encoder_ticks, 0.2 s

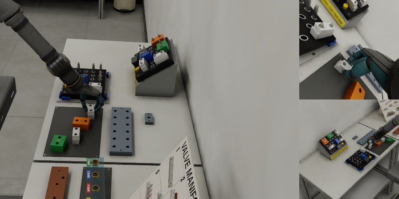R joints 23 16 17 126 58 6 -72, 483 -7 31, 0 0 -100, 99 15 0, 19, tips 12 23 105, 18 54 106, 4 55 105. Torso joints 525. Base. Camera 568 -1222 880, 8 83 -55, 100 -5 8
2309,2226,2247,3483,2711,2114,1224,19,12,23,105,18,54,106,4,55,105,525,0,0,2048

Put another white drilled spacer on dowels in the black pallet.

2309,2226,2246,3483,2710,2114,1224,3,14,39,100,17,46,103,4,52,104,525,0,0,2048
